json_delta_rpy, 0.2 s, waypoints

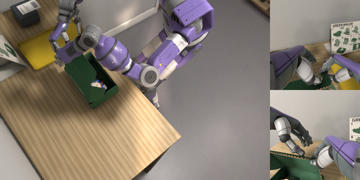R 606 27 216, -11 64 -76, 99 17 0, 0, tips 15 38 124, 21 49 125, 4 51 123, -13 48 121. L 610 57 260, -9 -55 -83, -94 -22 25, 49, tips 18 -19 124, 21 -83 126, 4 -83 126, -13 -84 122. Base. Camera 758 765 1201, -32 -39 -87, -88 45 13

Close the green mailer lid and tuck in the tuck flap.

{"right": {"position": {"x": 3.2, "y": 0.3, "z": -5.3}, "rotation": {"roll": -0.4, "pitch": 0.0, "yaw": 0.1}, "thumb": {"thumb_x": 4.1, "thumb_y": 35.6, "thumb_z": -18.8}, "index": {"index_x": -2.9, "index_y": -22.1, "index_z": -12.3}, "middle": {"middle_x": 1.1, "middle_y": -5.4, "middle_z": -2.0}, "ring": {"ring_x": 1.0, "ring_y": -4.1, "ring_z": -2.0}}, "left": {"position": {"x": -9.3, "y": -3.3, "z": -15.6}, "rotation": {"roll": -0.2, "pitch": 1.2, "yaw": -0.5}, "grip": 0.62, "thumb": {"thumb_x": -4.5, "thumb_y": 12.6, "thumb_z": 1.0}, "index": {"index_x": 0.0, "index_y": 0.2, "index_z": 0.0}, "middle": {"middle_x": -0.1, "middle_y": -0.7, "middle_z": 0.0}, "ring": {"ring_x": -0.1, "ring_y": -0.2, "ring_z": 0.0}}, "base": {"forward": -0.1, "left": 0.2, "turn_left": 0.0}}
